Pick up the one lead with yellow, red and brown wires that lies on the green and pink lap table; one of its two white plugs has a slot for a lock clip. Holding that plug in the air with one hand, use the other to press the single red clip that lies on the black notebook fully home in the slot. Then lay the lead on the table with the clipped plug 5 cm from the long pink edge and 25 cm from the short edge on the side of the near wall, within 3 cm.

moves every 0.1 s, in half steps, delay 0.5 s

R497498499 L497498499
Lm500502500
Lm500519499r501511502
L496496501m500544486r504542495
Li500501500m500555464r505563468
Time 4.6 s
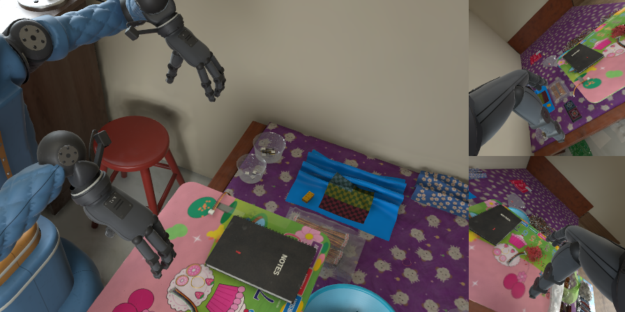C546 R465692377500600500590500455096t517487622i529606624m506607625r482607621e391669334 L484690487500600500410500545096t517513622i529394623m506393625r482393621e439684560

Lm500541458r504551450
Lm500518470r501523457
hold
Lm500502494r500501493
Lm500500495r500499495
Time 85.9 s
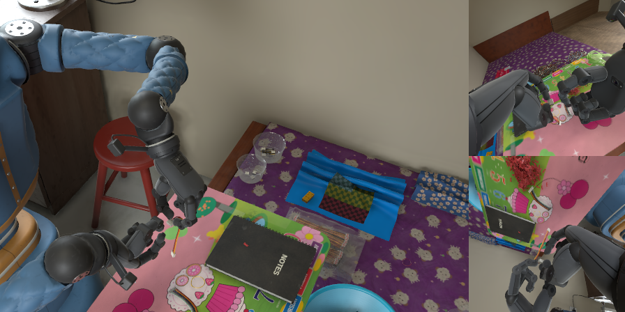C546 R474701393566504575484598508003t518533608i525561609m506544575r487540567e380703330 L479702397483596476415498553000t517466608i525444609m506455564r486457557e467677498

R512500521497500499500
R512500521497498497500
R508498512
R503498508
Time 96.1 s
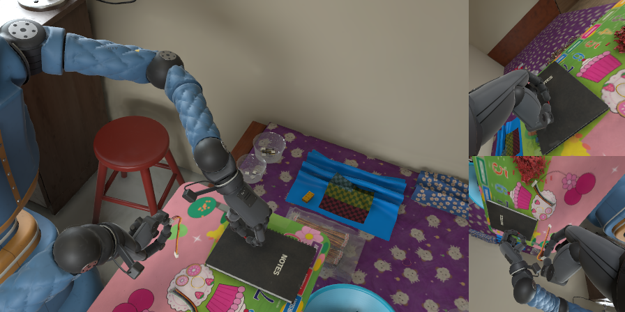C546 R476701397565504576486599507000t517537608i525554609m506545564r487542557e383703332 L517738414503600497416504553000t517467607i525446609m506455564r487458557e466689502

R493494505501498497500 L470466506472500523500
R492494503501498497500 L470464506471500521500
R493494505501498497500 L470466506469502521500
R493494505503498497500 L470468504469502521500
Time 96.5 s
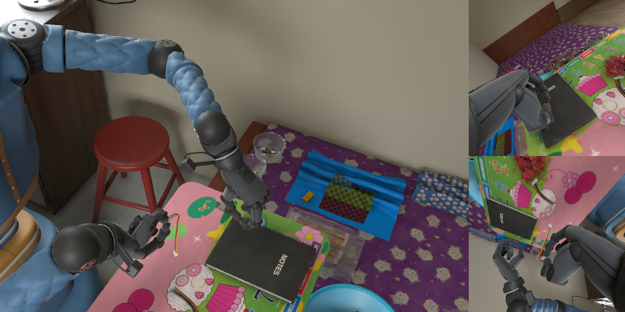C546 R475700398564502577488599507000t517537608i525554609m506545564r487542557e382703332 L513724414491598482415502553000t517467607i525446609m506455564r487458557e466685509

R493492505 L470468504472500523500
R491492503501498496500 L470466504472500523500
R491492503501498496500 L470468504471500521500
R491494505503498497500 L470468504471500521500e489514523
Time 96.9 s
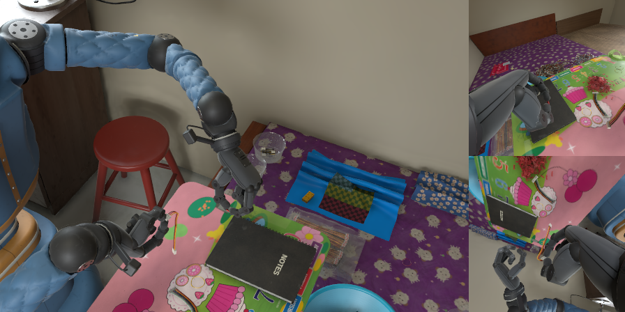C546 R475700398563501578489599508000t517537608i525554609m506545564r487542557e382704332 L507717415477590464415500553000t517467607i525446609m506455564r487458557e464687517

R491494505503498497500 L470468504470500523500e488514521
R492496503 L470468504470500523500
R492494503501498497500 L469468502471500521500i499507496r500499500
R493494505501498496500 L469470502471502521500
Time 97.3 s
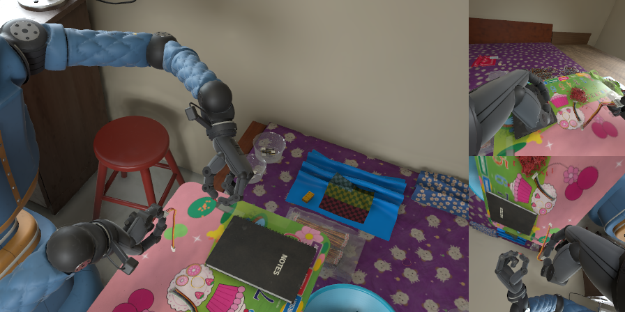C546 R473699399562498578491599509000t517537608i525554609m506545564r487542557e381704332 L500709415463575445415497553000t517467607i525446609m506455564r487458557e462691524

R493494505 L469470502471502521500
R492494503501498497500 L466470501471500521500
R492494503503498497500 L463470498469500521500
R492494503 L463478492471500521500
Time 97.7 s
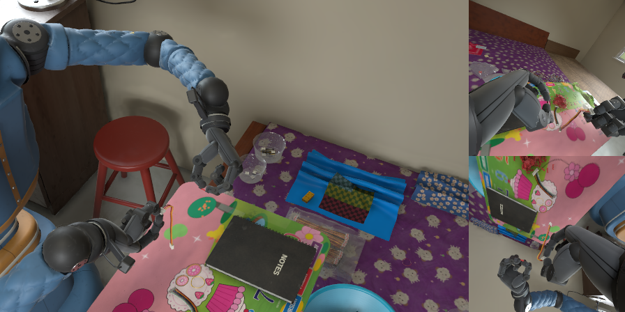C546 R472698401561496579493599511000t517537608i525554609m506545564r487542557e380705331 L493701416451550429416494554000t517467607i525446609m506455564r487458557e459694530

R493494505501500497500 L462496477480500516500
R494494502501498497500 L463512466488500508500
R494496502 L469520466495502504500
R494496502501500497500 L480516473
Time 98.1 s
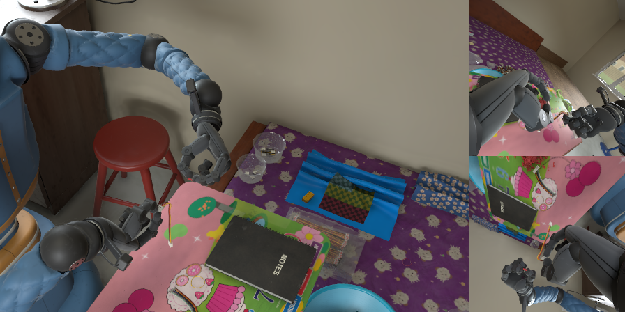C546 R471697402560494580495599511000t517537608i525554609m506545564r487542557e379706331 L486694416444525421417493556000t517467608i525446609m506455564r486457557e455699534

L488508485
hold
hold
hold
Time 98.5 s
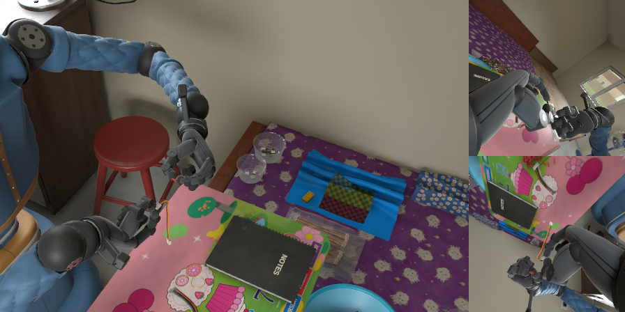C546 R470696402559492580497599512000t517537608i525554609m506545564r487542557e379707331 L478692412443506418418492557000t517467608i525446609m506455564r486457557e453706533

hold
hold
hold
L494498494508500510500e512476498
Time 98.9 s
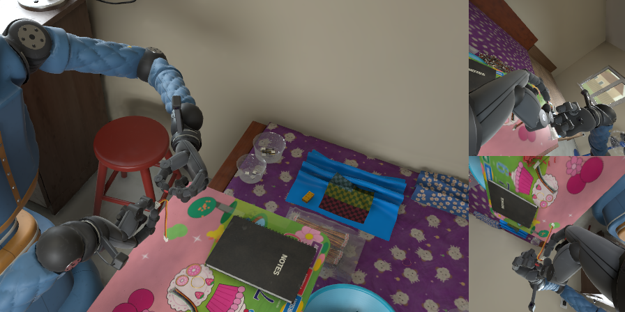C546 R469696402559491580498599513000t517537608i525554609m506545564r487542557e378707331 L475695408442505419419492558000t517467608i525446609m506455564r486457557e453707531

L490498489516500520500
L487496488517500524500
L487498488519500525500
L489496487519500523500
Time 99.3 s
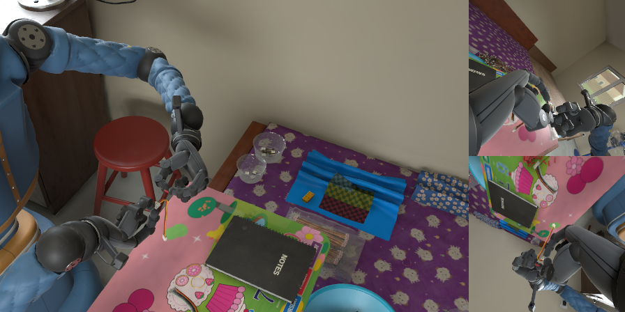C546 R469696402559491580498599513000t517537608i525554609m506545564r487542557e378707331 L476695408442505419419492558000t517467608i525446609m506455564r486457557e453707531

L489496487516500520500
L490500489511500513500
L492500490506500506500
L493498492
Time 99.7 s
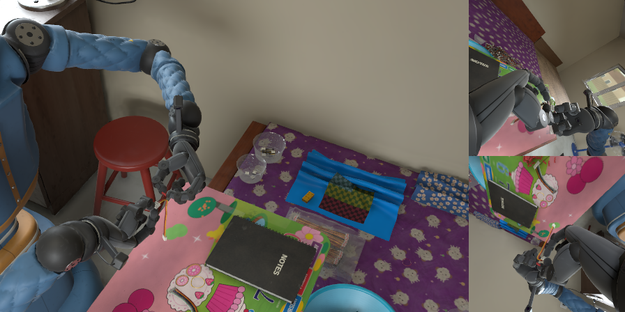C546 R469696402559491580498599513000t517537608i525554609m506545564r487542557e378707331 L474695406441505419421477556000t517467608i525446609m506455564r486457557e456700531

L492498494
L492498496500500500500
hold
hold
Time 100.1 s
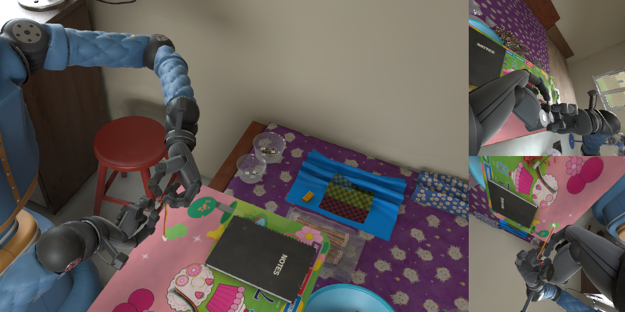C546 R469696402559491580498599513000t517537608i525554609m506545564r487542557e378707331 L472695404440505420425460553000t517467608i525446609m506455564r486457557e459695529

hold
L499498498493504492500
L499498498488506485500
L497498499492504488500
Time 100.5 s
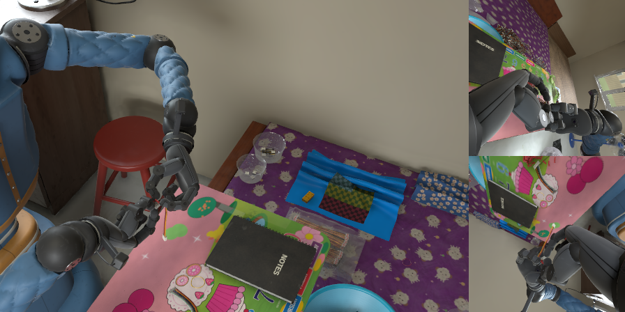C546 R469696402559491580498599513000t517537608i525554609m506545564r487542557e378707331 L471695402440506420426457552000t517467608i525446609m506455564r486457557e459695528

hold
hold
hold
L498498501
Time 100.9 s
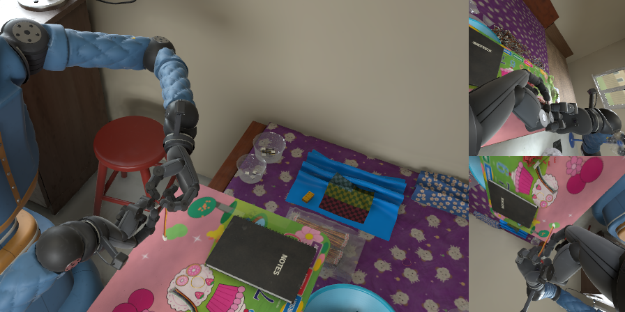C546 R469696402559491580498599513000t517537608i525554609m506545564r487542557e378707331 L471696402439506421426462555000t517467608i525447609m506455564r486457557e459696527

L498500501
hold
hold
hold
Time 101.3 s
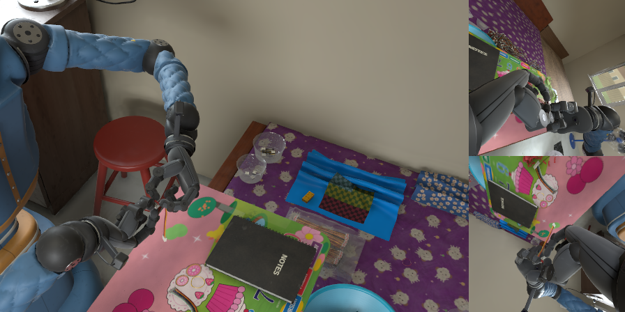C546 R469696402559491580498599513000t517537608i525554609m506545564r487542557e378707331 L471695402438506422425466557000t517467608i525447609m506455564r486457557e458698527

L497498499504500505500
L497498499505500509500
L497496499505500507500
hold
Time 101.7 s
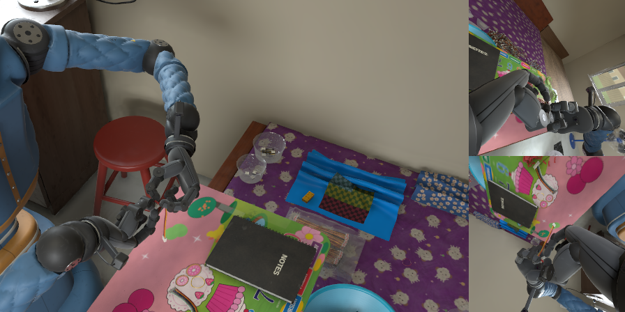C546 R469696402559491580498599513000t517537608i525554609m506545564r487542557e378707331 L471696402438506422425466557000t517467608i525447609m506455564r486457557e458698527

hold
hold
hold
hold
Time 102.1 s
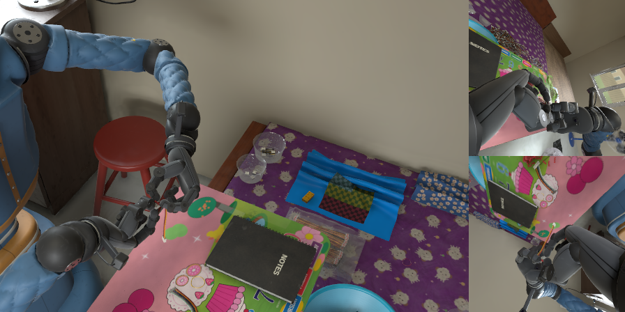C546 R469696402559491580498599513000t517537608i525554609m506545564r487542557e378707331 L471696402438505422426462556000t516468608i524447609m506455564r486457557e459698527

L496498499
hold
Lt503492497i500505497
hold
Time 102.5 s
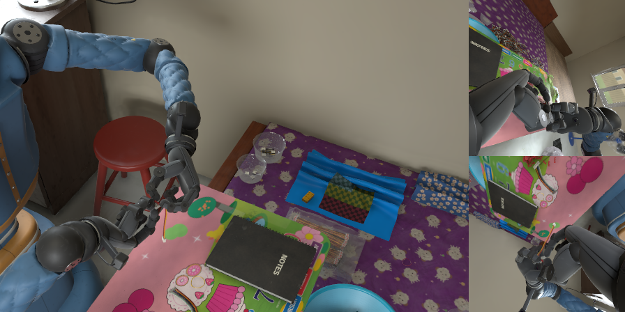C546 R469696402559491580498599513000t517537608i525554609m506545564r487542557e378707331 L471696402438505422427461555000t516468608i524447609m506455564r486457557e459697527

hold
L497496499
L497494499
hold
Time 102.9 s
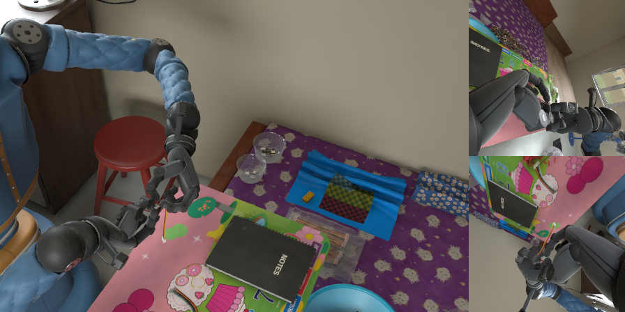C546 R469696402559491580498599513000t517537608i525554609m506545564r487542557e378707331 L471696402438505422427461556000t517468608i524447609m506455564r486457557e459697527

hold
hold
L497498499498512505500t501494497i500504497
L499498498496524512500i500504498
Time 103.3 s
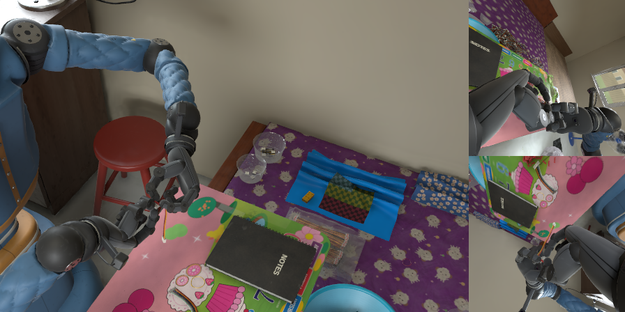C546 R469696402559491580498599513000t517537608i525554609m506545564r487542557e378707331 L471696402438505422427461555000t517468609i524447609m506455564r486457557e459697527

L501498497493528515500t501495497i500503498
L500496500492526513500i500504498m500501501
L498496501496516508500t501495498r500501501
Li500504498m500501502r500501502
L496496501500500500500
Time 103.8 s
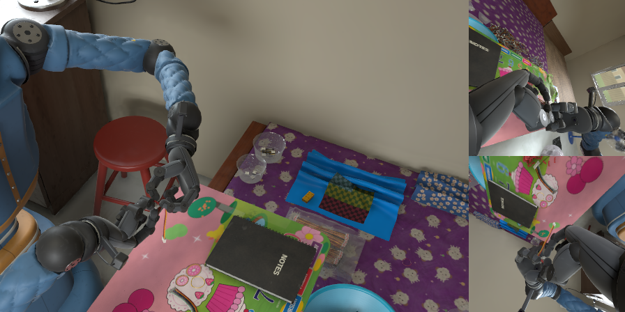C546 R469696402559491580498599513000t517537608i525554609m506545564r487542557e378707331 L471696402435504424429460558000t517467609i524447609m506455564r486457557e459699525

hold
Lm500500501r500500501
Lm500500501
L497498499
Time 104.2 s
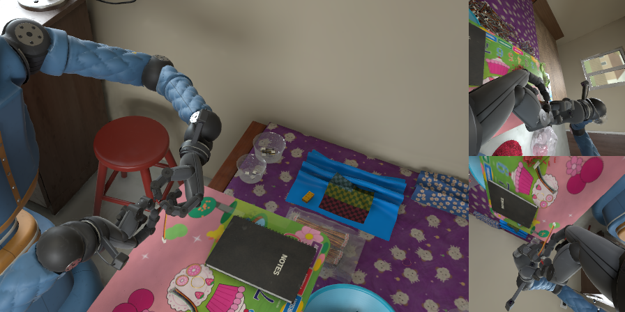C546 R469696402559491580498599513000t517537608i525554609m506545564r487542557e378707331 L471695402423494437445456571000t517467608i525446609m506455565r486457557e459705518

Lm500500501
Lr500501501
hold
hold
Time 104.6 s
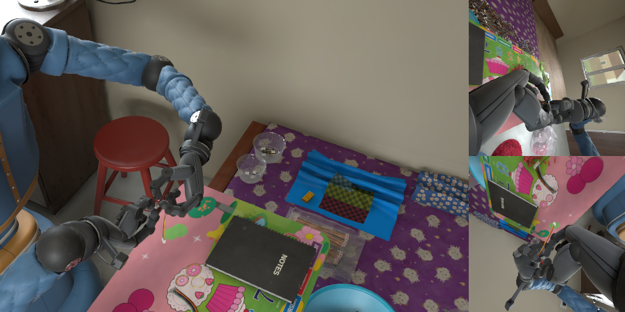C546 R469696402559491580498599513000t517537608i525554609m506545564r487542557e378707331 L471695402423494437445456571000t517467608i525446609m506456566r487458559e459705518

hold
hold
hold
L499496503503498497500
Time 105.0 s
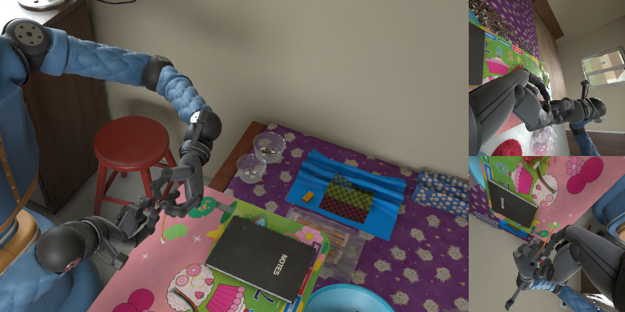C546 R469696402559491580498599513000t517537608i525554609m506545564r487542557e378707331 L471695402423494437445456571000t517467608i525446609m506456567r487458559e459705518

L499496503508496493500
L499496503509496490500
L499496503507496491500
L498496501504496494500
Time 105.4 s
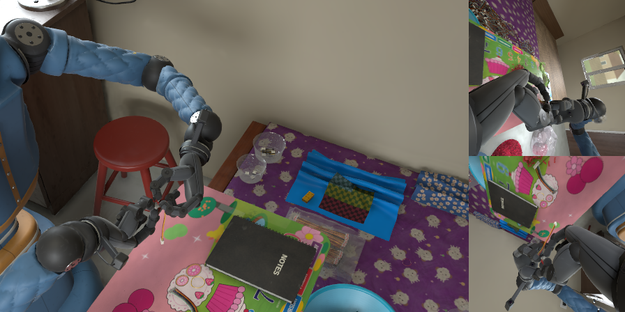C546 R469696402559491580498599513000t517537608i525554609m506545564r487542557e378707331 L471695402423494437445456571000t517467608i525446609m506456567r487459560e459705518

hold
L498498501
hold
hold
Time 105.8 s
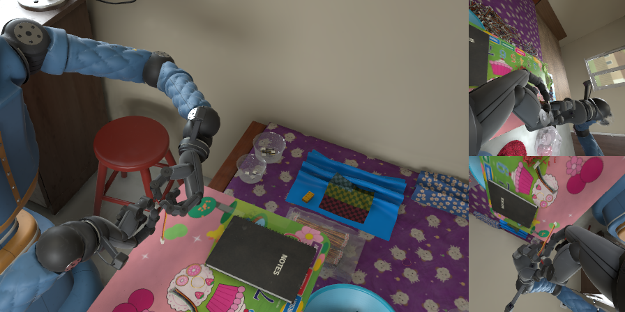C546 R469696402559491580498599513000t517537608i525554609m506545564r487542557e378707331 L471695402424500435442456568000t517467608i525446609m506456567r487459560e460702520

hold
hold
hold
Lt501496498i500503498
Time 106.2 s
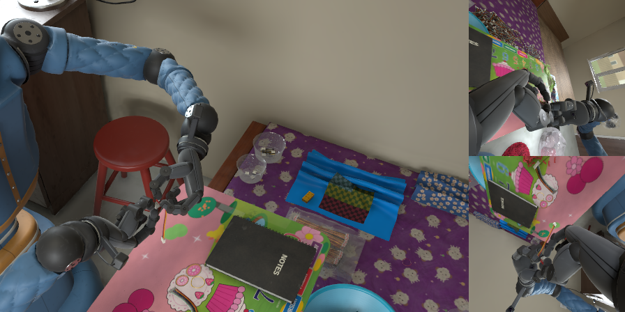C546 R469696402559491580498599513000t517537608i525554609m506545564r487542557e378707331 L471695402425504434439456566000t517467608i525446609m506456567r487459560e460700520

L496498499i500503499m500500501r500500501
L496498499502502499500t501497499
Lt500497499m500500502r500500501
L498498501500500500500r500500501
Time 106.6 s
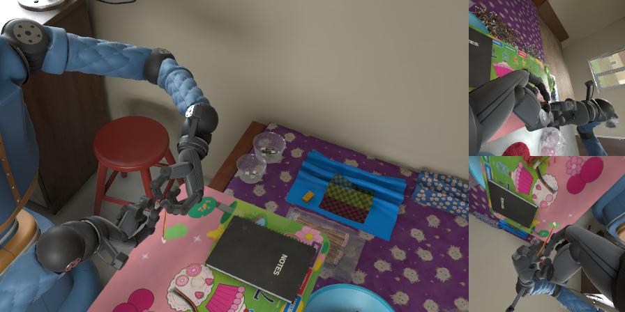C546 R469696402559491580498599513000t517537608i525554609m506545564r487542557e378707331 L472695402425503434439456566000t517467608i525446609m506456567r487459560e460700520

Lm500500502r500500502
hold
hold
Lm500500501
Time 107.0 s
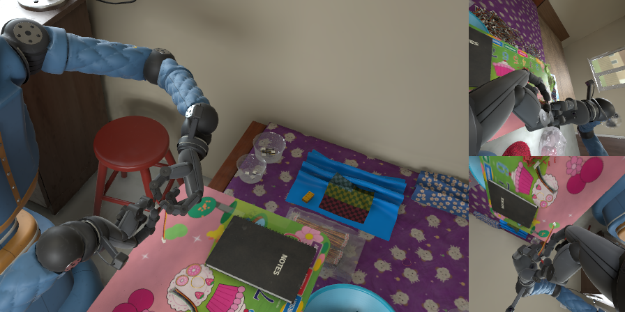C546 R469696402559491580498599513000t517537608i525554609m506545564r487542557e378707331 L471696402425504434440455566000t517467608i525446610m506456568r487459561e460700520

hold
hold
hold
hold
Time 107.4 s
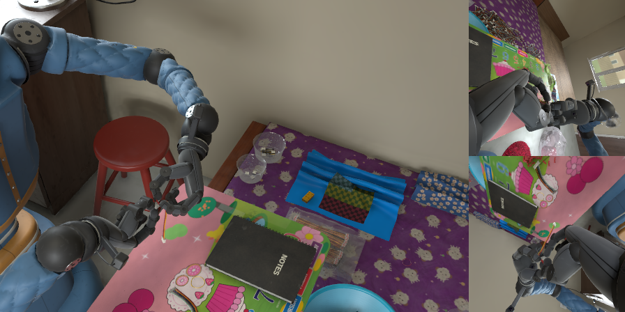C546 R469696402559491580498599513000t517537608i525554609m506545564r487542557e378707331 L471696402425504434440455566000t517467608i525446610m506456570r487459563e460700520

L496496501498496501500e501496504
L496496501499492503500
L496498501499490503500
L496496499497492503500
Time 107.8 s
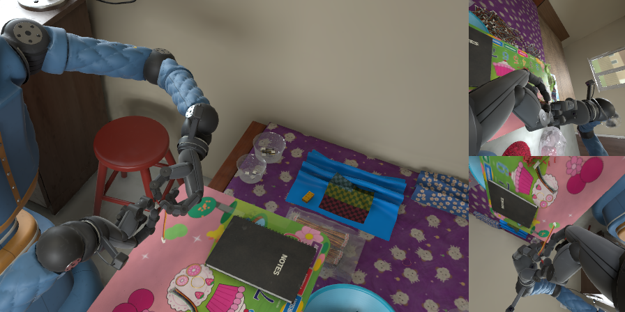C546 R469696402559491580498599513000t517537608i525554609m506545564r487542557e378707331 L471696402425504434440455566000t517467608i525446610m506456571r487459563e460700520

L496498501497492503500
L496498501499492503500r500500501
L496498501498494501500
hold
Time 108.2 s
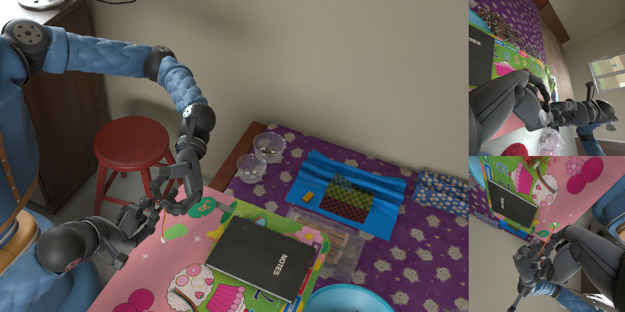C546 R469696402559491580498599513000t517537608i525554609m506545564r487542557e378707331 L471696402427503431438455564000t517467608i525446610m506456571r487459563e460699522

hold
L497496499
hold
hold
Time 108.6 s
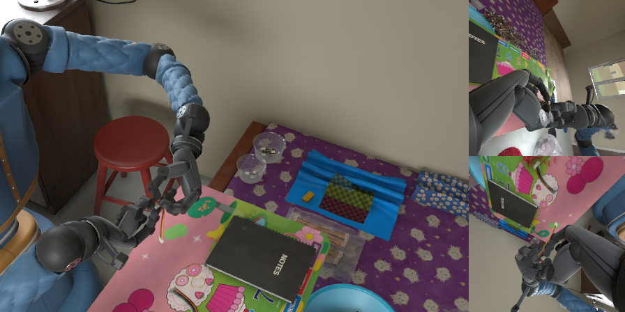C546 R469696402559491580498599513000t517537608i525554609m506545564r487542557e378707331 L471695402432500427435455561000t517467608i525446610m506456571r487459563e459699524

hold
hold
hold
hold
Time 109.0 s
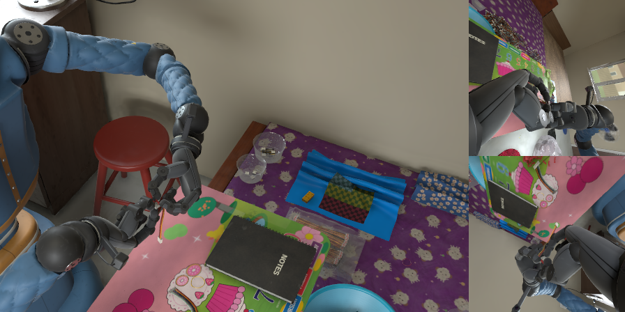C546 R469696402559491580498599513000t517537608i525554609m506545564r487542557e378707331 L471695402432499427434455561000t517467608i525446610m506456571r487459564e459700525

L497498499
Rt503506497m500500499r500501499 L497500499502500499500
hold
hold
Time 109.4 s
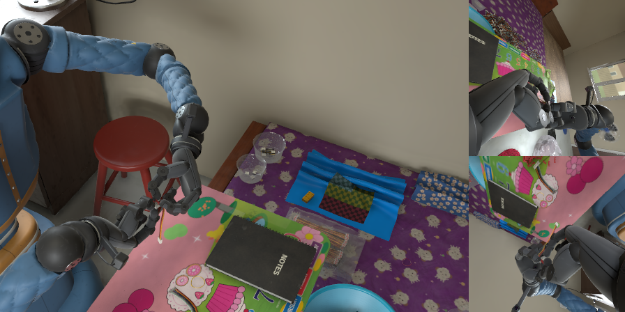C546 R469696402559491580498599513000t517537608i525554609m506545564r487542557e378707331 L471695402432499427434455561000t517467608i525446610m506456571r487459564e459699525

hold
hold
hold
hold
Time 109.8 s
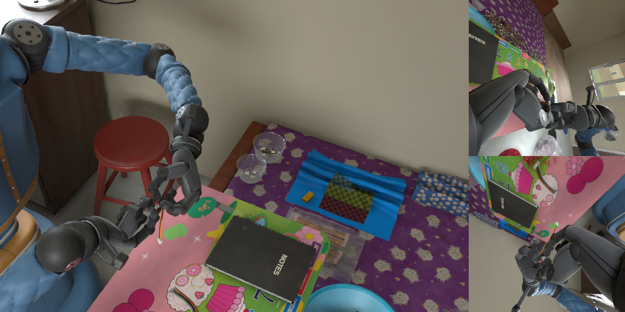C546 R469696402559491580498599513000t517537608i525554609m506545564r486543557e378707331 L471696402432500427434455561000t517467608i525446610m506456571r487459564e459699524

Lt501498499i500502499m500500501
Lt500500499i500498499m500500502r500501501
Lt501502499i501493499m500500503r500501502
Lt500503500i501491500m500500503r500501503
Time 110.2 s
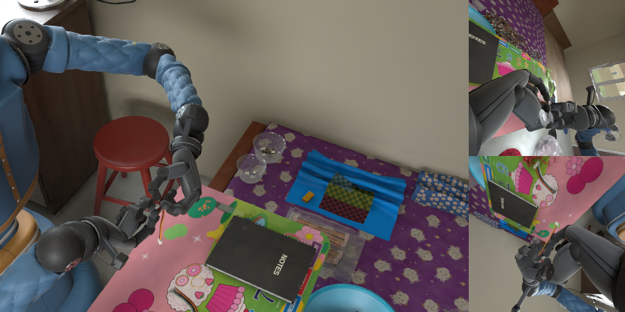C546 R469696402559491580498599513000t518537608i525554609m506545563r486543556e378707331 L471696402432500427434455561000t517467608i525446610m506456571r487459564e459699524

Lt500503500r500500502
hold
Li500499500
hold
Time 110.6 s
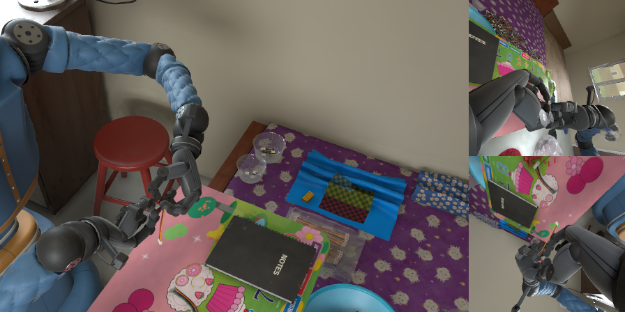C546 R469696402559491580498599513000t518537608i525554609m506545563r486543556e378707331 L471696402432500427434455561000t517467608i525445609m506456572r487460564e459699524

hold
hold
hold
hold
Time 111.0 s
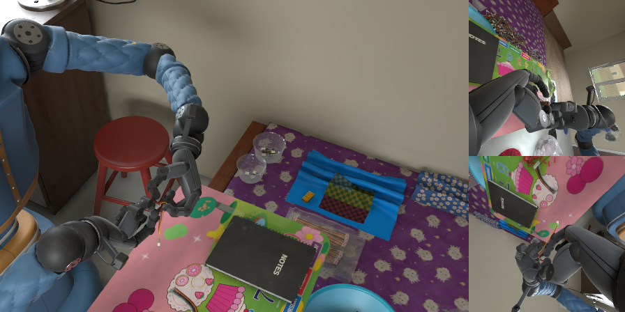C546 R469696402559491580498599513000t518537608i525554609m506545563r486543556e378707331 L471696402432500427434455561007t517470607i525437609m506456575r487460567e459699524

hold
hold
hold
hold
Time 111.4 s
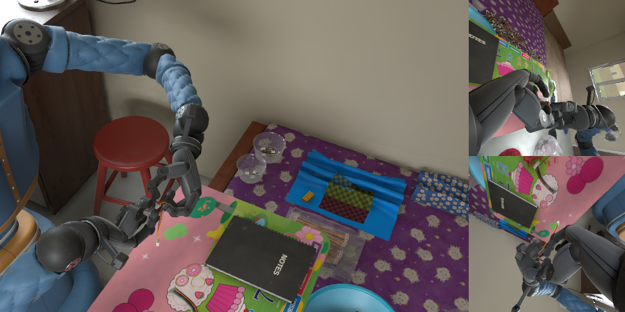C546 R469696402559491580498599513000t518537608i525554609m506545563r486543556e378707331 L471696402432500427434455561007t517470607i525437609m506456575r487460567e459699524

hold
hold
L498498501512498517500t500499500i500501500
Rt501506497 L496498501527498535500
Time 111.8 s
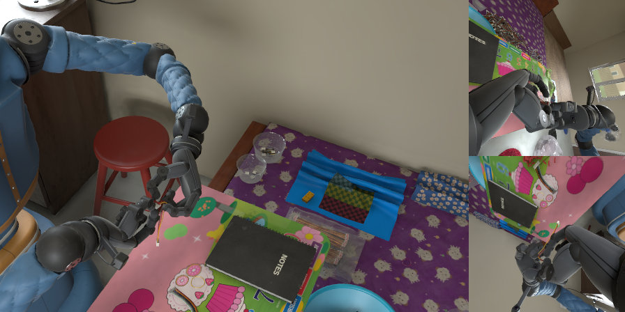C546 R469696402559491580498599513000t518537608i525554609m506545563r486543556e378707331 L471696402432500427434455561007t517470607i525437609m506456575r487460567e459699524

L496496501531498540500
L494496502531498540500t500499500
L494498502533498539500
L496498499533498539500
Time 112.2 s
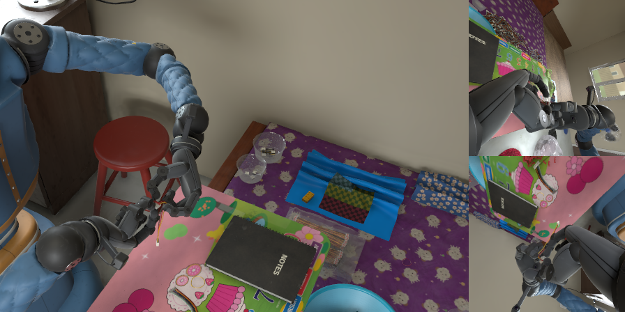C546 R469696402559491580498599513000t518537608i525554609m506545563r486543556e378707331 L471696402432500427435453560007t517470607i525437609m506456575r487460567e459699524

L496496499530498538500e513472472
L494498502530498538500
L494498502531498540500
L496498499531498540500m500501500
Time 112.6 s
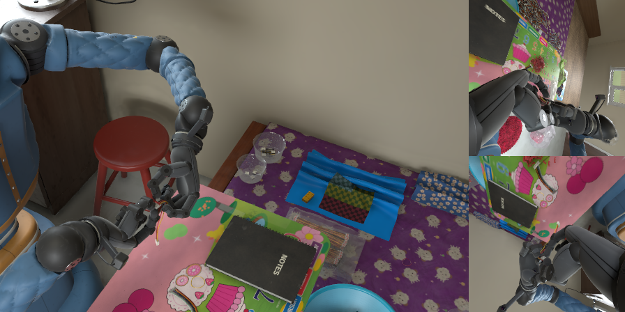C546 R469696402559491580498599513000t518537608i525554609m506545563r486543556e378707331 L471696403434497425454423544006t517469607i525438609m506456575r487460567e462693523

L496496499532498537500
L494496502530498536500
L494496502516498522500
L497498499505500507500m500499500
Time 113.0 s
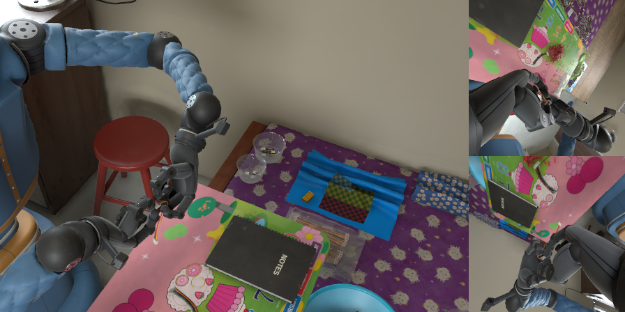C546 R469696402559491580498599513000t518537608i525554609m506545563r486543556e378707331 L470696403436496423480404522005t517469607i525438609m506456575r487460567e464686518

L497498499
hold
hold
hold
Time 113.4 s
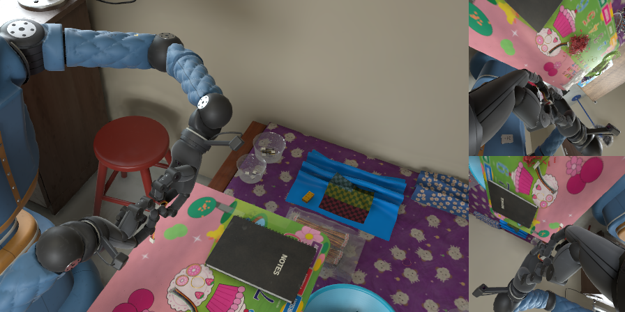C546 R469696402559491580498599513000t518537608i525554609m506545563r486543556e378707331 L470696403439496421507400499005t517469607i525438609m506457575r487460567e466683511

hold
hold
hold
hold
